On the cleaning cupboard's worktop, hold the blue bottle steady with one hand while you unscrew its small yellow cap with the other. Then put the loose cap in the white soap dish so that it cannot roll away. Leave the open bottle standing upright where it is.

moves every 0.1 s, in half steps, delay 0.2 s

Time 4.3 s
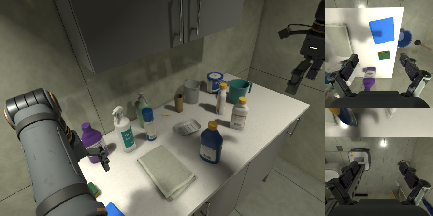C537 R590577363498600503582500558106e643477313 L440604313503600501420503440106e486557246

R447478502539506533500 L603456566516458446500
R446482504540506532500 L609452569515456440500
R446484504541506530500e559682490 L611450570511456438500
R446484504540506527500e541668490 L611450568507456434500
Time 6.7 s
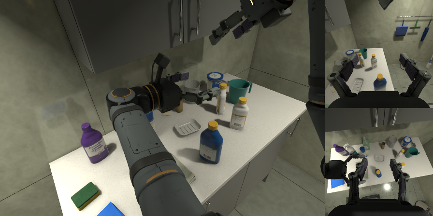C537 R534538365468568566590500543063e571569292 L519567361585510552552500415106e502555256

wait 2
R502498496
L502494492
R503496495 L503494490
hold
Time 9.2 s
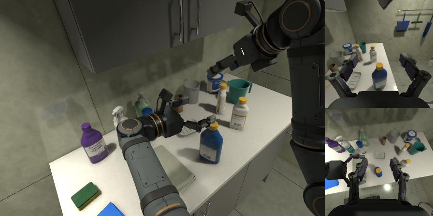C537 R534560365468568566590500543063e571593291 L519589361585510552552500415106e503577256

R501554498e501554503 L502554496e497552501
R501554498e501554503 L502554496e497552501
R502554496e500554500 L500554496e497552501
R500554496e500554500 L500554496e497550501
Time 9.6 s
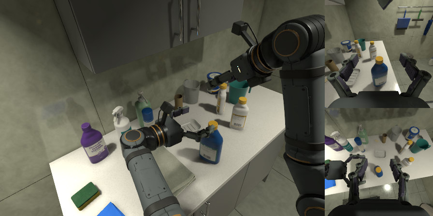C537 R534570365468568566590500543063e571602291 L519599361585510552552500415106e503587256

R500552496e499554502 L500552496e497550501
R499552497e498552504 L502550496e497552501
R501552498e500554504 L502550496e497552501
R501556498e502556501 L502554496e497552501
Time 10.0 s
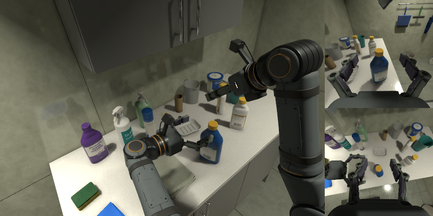C537 R534581365468568566590500543063e571612291 L519610361585510552552500415106e503597256

R501554498e502554501 L502554496e497552501
R501552498e499554502 L500552496e497550501
R501552498e499552502 L500552496e497550501
R502550496e499552502 L500550496e497550501
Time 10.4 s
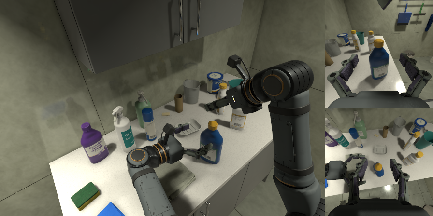C537 R534590365468568566590500543063e571622291 L519620361585510552552500415106e503607256

R500544496e497548505 L502544496e499550502
R500534496e495540509 L502534496e499546502
R499522497e496528507 L502522496e499532502
R501512498
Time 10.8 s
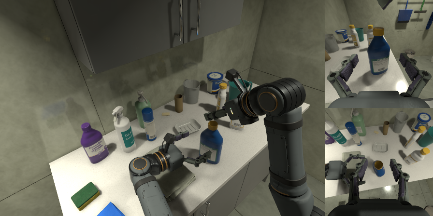C537 R534599365468568566590500543063e571631291 L519629361585510552552500415106e503616256

hold
hold
L502500496
hold
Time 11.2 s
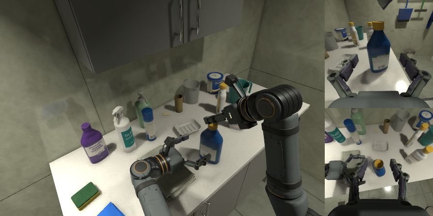C537 R534602365468568566590500543063e570634292 L519632361585510552552500415106e503621256

hold
R499502497498504499488 L504498500
R499506497496508498500 L512500504
R498514499492514498500 L525502513
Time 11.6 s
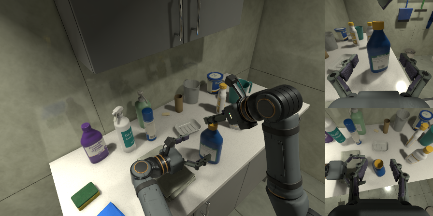C537 R534602365468568566590500543063e570634292 L519632361585510552552500415106e503621256

R496524503490518497500 L537506519
R496532504488522496500 L549506527501498498500
R496538507488524494500 L554506530
R496534507489522495500 L551506528
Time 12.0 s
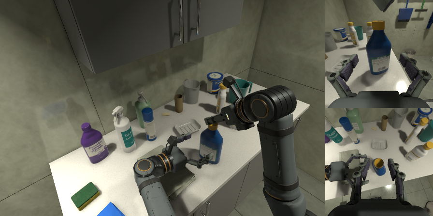C537 R534605365473571565593501537051e568634291 L523633363585510552552500415106e504618257

R495528509491516495500 L542504523
R496520507496510500500 L530502515e492430529
R497514505 L521500508e491432522
R500506500500502500500 Le494456512
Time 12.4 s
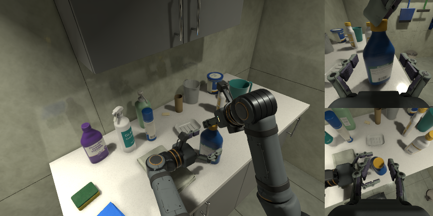C537 R533611367484576563597500525051e565633288 L531634368585509552553500415106e505612262

hold
L501496494
L502496492500500500466
hold
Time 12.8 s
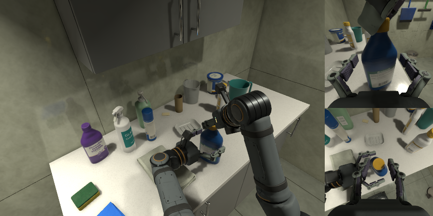C537 R533613368485577563597500523051e566633288 L534634370585509553553500415106e504603265

hold
hold
hold
hold
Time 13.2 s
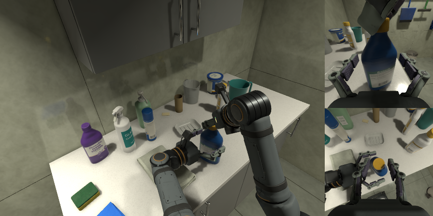C537 R533613368485577563597500523051e566633288 L534634370585509552553500415101e504603265

hold
hold
hold
hold
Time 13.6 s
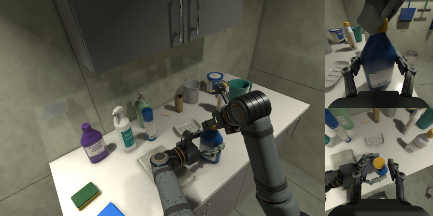C537 R533613368485577563597500523051e566633288 L534634370585509552553500415081e504603265

R500498500500500500460
R499498502500500500460
R499498502500500500460
R500498500500498500460
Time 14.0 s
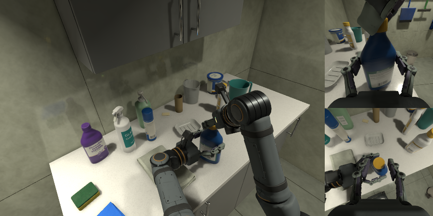C537 R533613368485577563597500523051e566633288 L534634370585509552553500415081e504603265

R501498498500498500462
hold
R501498498500500500500
hold
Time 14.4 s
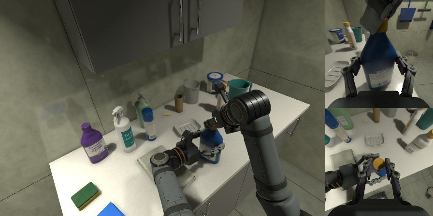C537 R533613368485577562597500524033e566633289 L534634370585509553553500415081e504603265

hold
hold
hold
R502496496500496500500
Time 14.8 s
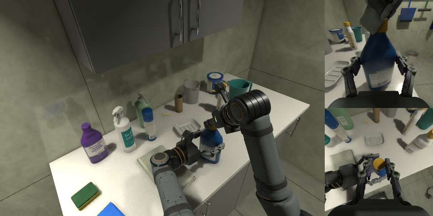C537 R533613368485577562597500523032e566633289 L534634370585509553553500415081e504603265

R502496496500490500500
R503496495500484500500
R503496495500478500500
R503496495500470500500
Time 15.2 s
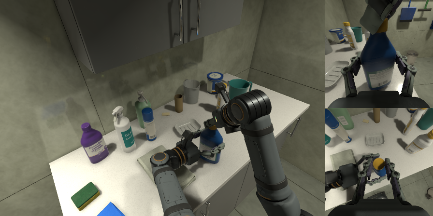C537 R533613368484577562597500525032e567633290 L534634370584509553553500415081e504603265

R503496495500464500500
R502496496500458500500
R502496496502456501500
R502496496502454501500
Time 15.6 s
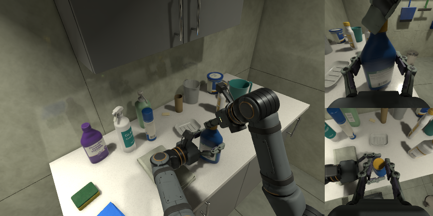C537 R533613368476576560593500537032e573635294 L534634370584510553553501415081e504603265

R502496496502454501500
R502496496502454501500
R502496496504454502500
R502496496504454502500
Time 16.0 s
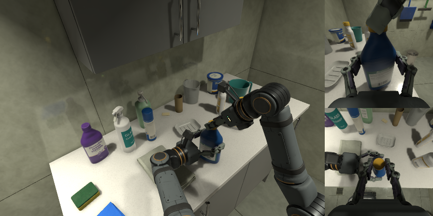C537 R533613369461576552581500559032e585636303 L534634370585510552553501415081e504603265

R502496496503454504500
R502498496503454504500
R502498496504454506500
R502498496504452506500
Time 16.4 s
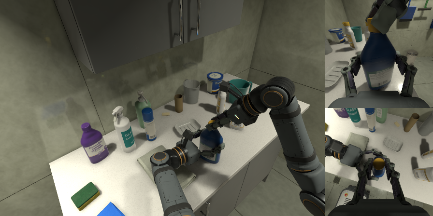C537 R534613369447576539559500581032e597634310 L534634370585510552553501415081e504602265

R502498496502452505500
R501498498502452505500
R501498498501454507500
R501496498501454507500
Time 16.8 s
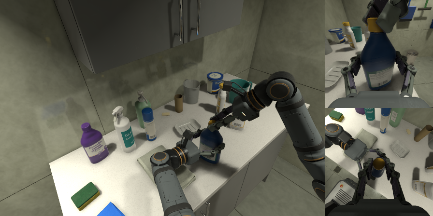C537 R534613369438574526538500593033e607630314 L534634370585510552553501415081e504603265

R503496499500454509500
R501496498500454509500
R501496498500452509500
R501496498500454509500
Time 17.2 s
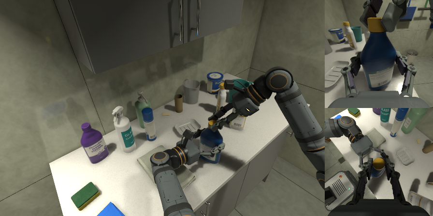C537 R534613369431572505508500600032e610626318 L534634370585510552552501415081e504602265

R501498498500454509500
R501498498499456511500
R501498498497458510500
R501498498498464508500
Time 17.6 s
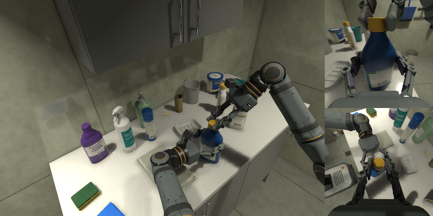C537 R534613370429569488484500599033e607622321 L534634370585510552553501415081e504602265

R499498497496470507500
R500498496497476505500
R500498496497482505500
hold
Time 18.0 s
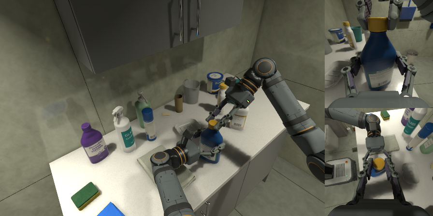C537 R534613370432566469459500591033e603617324 L534634370585510552553500415081e504602265

hold
hold
R499498497500500500500 Le497494501
hold
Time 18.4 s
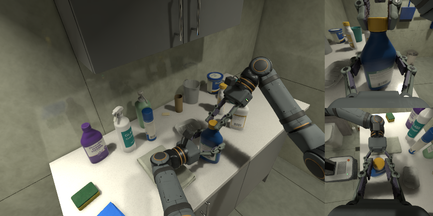C537 R534613370433565464453500588032e601614325 L534634370585510552553501415081e504602265

hold
hold
hold
R500498496500500500500
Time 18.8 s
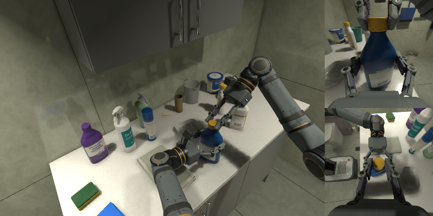C537 R534613370434565464452500588032e600614325 L534634370585510553553500415081e504601265

hold
hold
hold
R501498498500500500516
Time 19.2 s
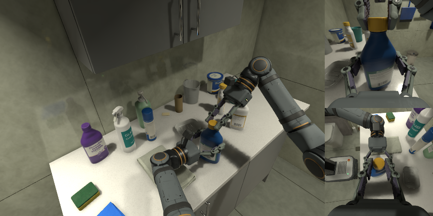C537 R534613370434565464453500588032e600614325 L534634370585510553553500415081e504601265

hold
hold
hold
hold
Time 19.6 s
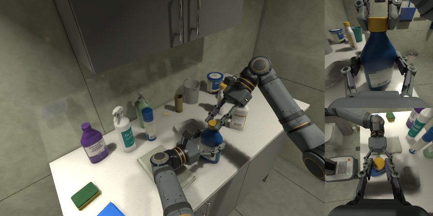C537 R534613370434566464453501588033e600614325 L534634370585510553553500415081e504601265

hold
hold
R500496496501504503500
R500496496498512504500
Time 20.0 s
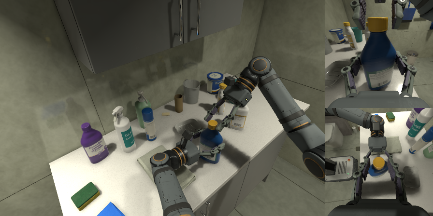C537 R534613370434566464453501588049e600614325 L534634370585509553553500415081e504601265

R501496494500526500500
R501498494500542496500
R500498491502556492500
R499498493503566490500
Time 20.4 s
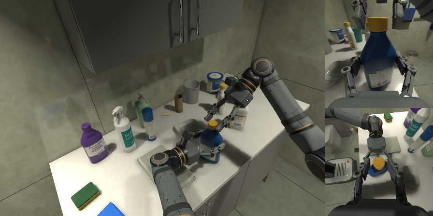C537 R534613370431565468458500591049e603616324 L534634370585509553553500415081e504601265

R497496492501572489500
R499496493501574489500
R497496492498576490500
R496496494497574492500
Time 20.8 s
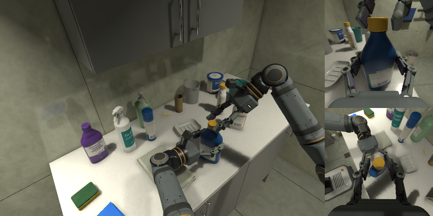C537 R534613369428569495494500600049e610624319 L534634370585509553553500415081e504601265

R496496496496574494500
R497498496496572494500
R497498496496572494500
R498498495496570496500
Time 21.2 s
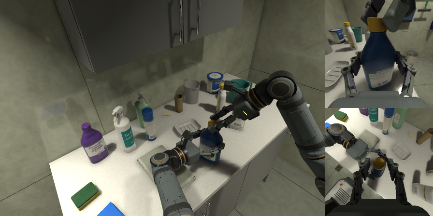C537 R534613369436573525537501593049e607631314 L534634370585509553553500415081e504601265

R498498495496568496500
R498498495496566496500
R498498495497564496500
R496498494497560496500
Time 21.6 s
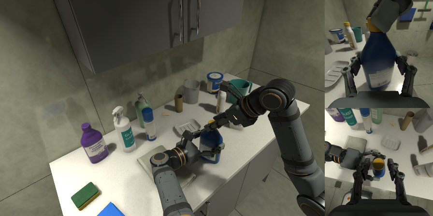C537 R533612369453575547572502569049e591635306 L534634370585509553553500415081e504601265

R498500495499552497500
R497498496499542497500
R497498496501530498500
R496498498501522498460
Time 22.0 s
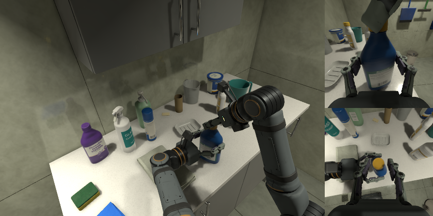C537 R533612368471576558591502542049e573635295 L534634370585509553553500415081e504601265

R499500497501512498460
R499498497500506500460
hold
R501498498500500500460
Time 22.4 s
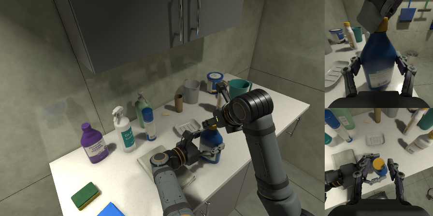C537 R533613368484577562597501524049e567633290 L534634370585509553553500415081e504601265

R501498498500498500467
hold
hold
hold
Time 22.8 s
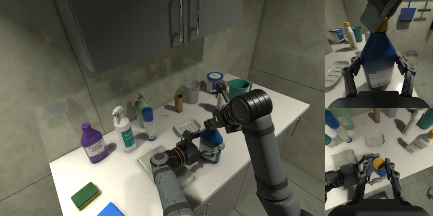C537 R533612368484577562597501524033e567633290 L534634370585509553553500415081e504601265

R499498497500496500500
R501498498500490500500
R501498498500482500500
R501498498500474500500
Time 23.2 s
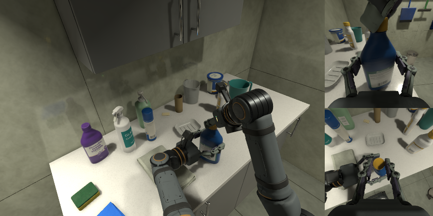C537 R533612368483577562597501525032e567633290 L534634370585509553553500415081e504601265

R501498498502466501500
R501498498503460499500
R501498498502456501500 L501496494500500500500
R501498498502454501500
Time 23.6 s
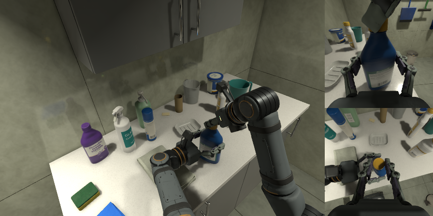C537 R533612368475577559593502538032e572634294 L534634370585510553553500415081e504601265

R503498499504454502500
R503498499504454502500
R501498498504454502500
R501498498504452502500
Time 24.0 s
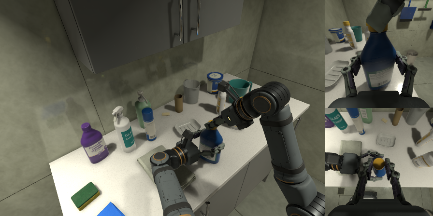C537 R533612368460576550579501561032e585635303 L534634370585510552553500415081e504601265

R501498498504452504500
R501498498504452504500
R503498499504454506500
R501498498504452506500
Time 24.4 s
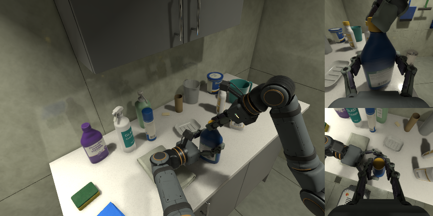C537 R533612369448576540562501579032e598633310 L534634370585511552553500415081e504602265

R501498498504452506500
R501498498504452506500
R501498498503452508500
R501500498503452508500
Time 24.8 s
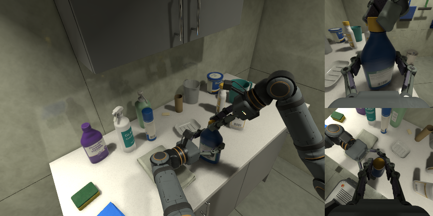C537 R534612369436573522534501594033e608629315 L534634370585511552553500415081e504602265

R501500498503452508500
R501500498503452508500
R501500498500452509500
R500500500500452509500
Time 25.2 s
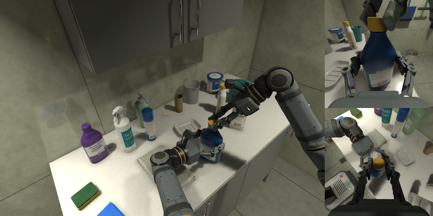C537 R534612369430571506509501600033e611626318 L534634370585511552552501415081e504602265

R500500500500452509500
R498500499500454509500
R499500497498458508500
R499498497498464508500
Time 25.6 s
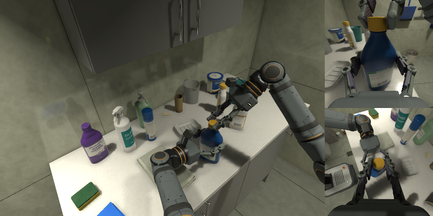C537 R534612370428568483477501597033e607621321 L534634370585511552552501415081e504602265

R499498497498472508500
R499498497499480506500
hold
hold
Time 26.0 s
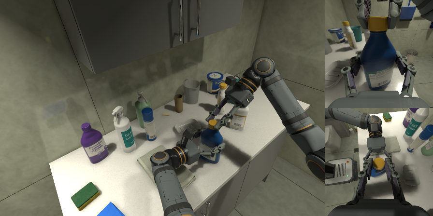C537 R535612370432565466456501590032e602615324 L534634370585511552552501415081e504602265

hold
R498498495499498502516
hold
hold
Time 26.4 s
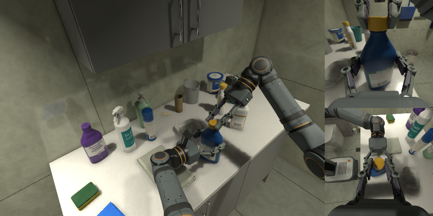C537 R535612370433564463452500588032e601614325 L534634370585511552552501415081e504602265

hold
hold
hold
R499500497500502500500
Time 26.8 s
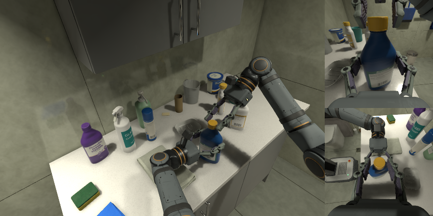C537 R534612370433563462451501587049e601614325 L534634370585509552553500415081e504602265

R497500496503506499500
R497500496504514497500
R496498494504528496500
R498498495504542493500
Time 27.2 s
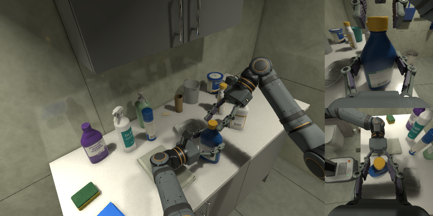C537 R534613370432563463452500588049e601614325 L534634370585510553553500415081e504602265

R499498493503556490500
R499496493501566489500
R497496492501572489500
R499496493500576491500
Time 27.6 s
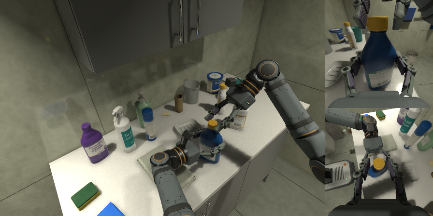C537 R534613370429567480472500596049e606620322 L534634370585509552553500415081e504603265

R499498493497576492500
R498498495497574492500
R496496494496574494500
R496496496496572494500
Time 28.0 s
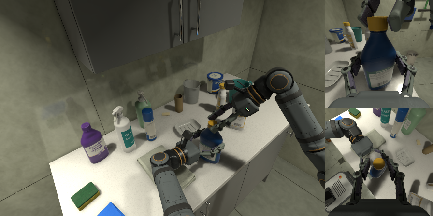C537 R534613369431571512516500599049e611628317 L534634370585509553553500415081e504603265

R496496496496572496500
R497498496496570496500
R498498495497568496500
R498498495497566496500
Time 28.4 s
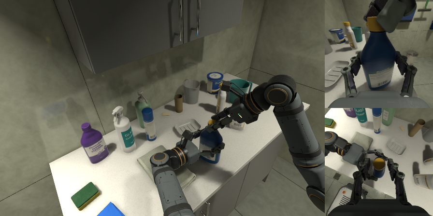C537 R533612369444574538557501582049e600634310 L534634370585509553553500415081e504603265

R498498495497564496500
R498498495497560496500
R498500495497552496500
R497498496499542497500
